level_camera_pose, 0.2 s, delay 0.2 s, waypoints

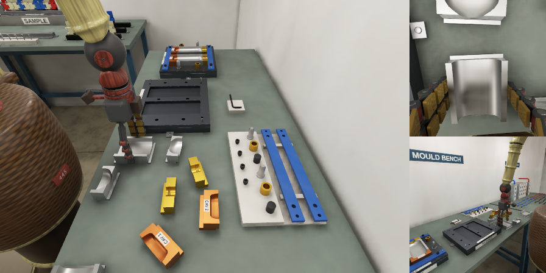R -211 449 459, 0 100 -1, -1 -1 -100, 83. Camera 481, 0 67 74, 100 1 0
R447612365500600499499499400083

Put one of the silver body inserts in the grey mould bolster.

R447601365500600499499499400074
